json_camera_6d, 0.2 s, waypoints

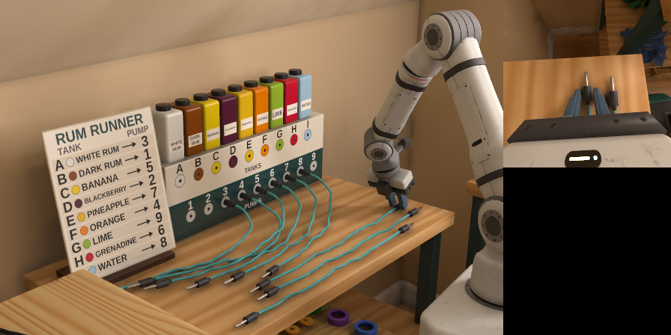R 386 94 2021, 34 68 65, 76 21 -62, 23. Base. Camera 799, -1 -94 -34
{"arm": {"position": [0.386, 0.094, 2.021], "rotation": [0.557, -0.699, 0.449, 0.759, 0.210, -0.616], "gripper": 0.023}, "base": [0.000, 0.000, 0.000]}

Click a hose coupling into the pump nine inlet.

{"arm": {"position": [0.386, 0.094, 2.022], "rotation": [0.557, -0.699, 0.449, 0.759, 0.210, -0.616], "gripper": 0.001}, "base": [0.000, 0.000, 0.000]}
